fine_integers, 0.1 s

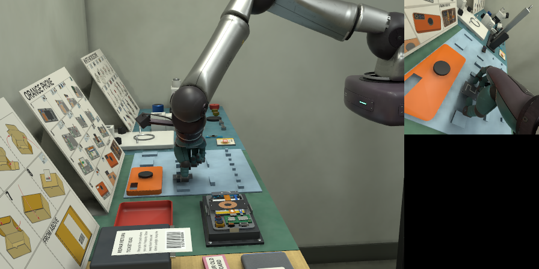R 581 56 9, 0 1 -100, 0 -100 -1, 24, tips 17 20 107, 17 74 108, 6 43 74, -10 40 66, -21 39 59. Base. Camera 589 1148 406, -5 -97 -25, -100 6 -2
58069,5649,897,-31360,11,-6,2388,1666,1964,10687,1659,7355,10761,595,4349,7437,-986,4002,6562,-2143,3886,5942,0,0,0

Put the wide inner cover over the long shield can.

58052,5676,874,-31361,2,-8,1902,1666,2564,10587,1659,6855,10761,572,4371,7365,-990,3993,6562,-2128,3936,5953,2,2,0
